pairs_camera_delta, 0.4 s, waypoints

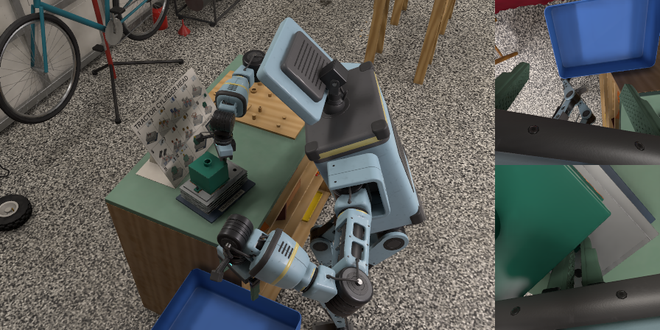R -94 6 1845, -5 77 63, -26 -62 74, 9. L -21 311 1311, 4 71 70, -66 -51 55, 110. Base. Camera 1399, -4 -71 -70

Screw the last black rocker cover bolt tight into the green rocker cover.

R: position x=-3 y=-2 z=+2 rotation rx=+1.9 ry=-35.1 rz=-28.9 grip=+14 | L: position x=+0 y=+0 z=+0 | base forward=+0 left=+0 turn_left=+0.0
